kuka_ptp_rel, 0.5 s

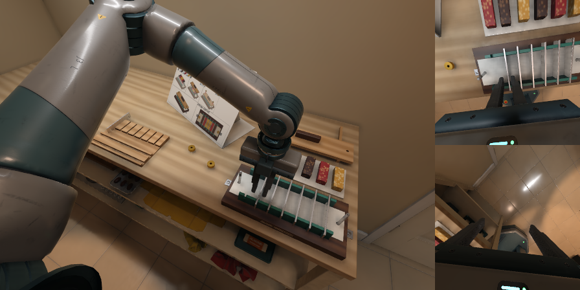R joints 97 85 -91 122 -87 94 -83, 432 -491 125, 0 0 -100, -87 -49 0, 128. L joints 108 13 -113 119 -83 66 91, 455 -7 74, 0 0 -100, -18 -98 0, 20. Torso joints 695. Base. Camera 133 20 562, 67 20 -72, 29 -96 0

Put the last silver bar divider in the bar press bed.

R: PTP_REL {A1 -0.11, A2 0.00, A3 -0.08, A4 -0.10, A5 -0.08, A6 -0.15, A7 -0.10}
L: PTP_REL {A1 3.06, A2 17.14, A3 -2.42, A4 3.20, A5 1.22, A6 3.30, A7 -14.35}
